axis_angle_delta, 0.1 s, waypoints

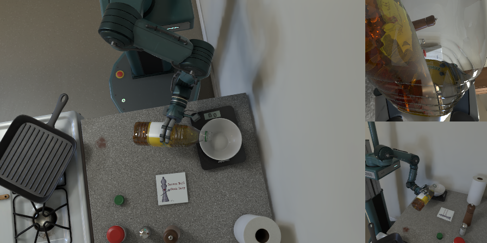R 483 37 106, 90 -43 -5, -5 -22 97, 58, tips 0 -41 122, 10 31 123, -10 32 123. Camera 698 63 1376, -21 3 -98, 17 99 -1

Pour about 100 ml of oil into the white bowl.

position: 0.0 0.0 0.1; rotation: 0.67 0.72 0.18 0.3; gripper: 4.4; thumb: 0.0 2.3 -0.2; index: 0.0 -1.3 -0.2; middle: 0.0 -1.8 -0.3
